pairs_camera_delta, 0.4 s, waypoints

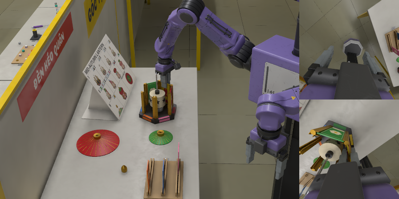R 79 -75 2167, 5 84 54, 64 -44 63, 15. L 348 202 1348, 5 84 54, -69 -36 63, 94. Base. Camera 1239, -5 -84 -54

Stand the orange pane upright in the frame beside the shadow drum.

R: position x=+0 y=-14 z=-36 rotation rx=+0.1 ry=-0.1 rz=+0.1 | L: position x=+0 y=+0 z=+0 | base forward=+0 left=+0 turn_left=+0.0
